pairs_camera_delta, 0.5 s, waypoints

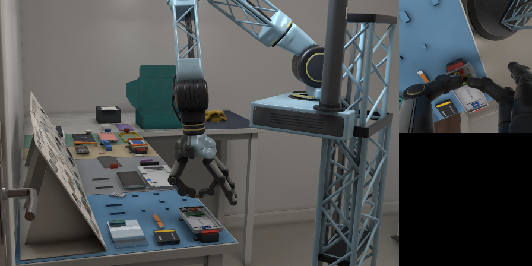R -5 173 1434, 6 98 19, 99 -3 -16, 6, tips 0 -17 158, 30 94 176, 0 13 160, -30 100 175. Base. Camera 1336, 3 -98 -21

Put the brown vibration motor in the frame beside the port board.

position x=+38 y=+31 z=-97 rotation rx=+0.8 ry=-22.2 rz=-4.9 grip=-6 thumb thumb_x=+0 thumb_y=+4 thumb_z=-3 index index_x=+0 index_y=+0 index_z=+0 middle middle_x=+0 middle_y=-7 middle_z=-4 ring ring_x=+0 ring_y=+0 ring_z=+0 | base forward=+0 left=+0 turn_left=+0.0
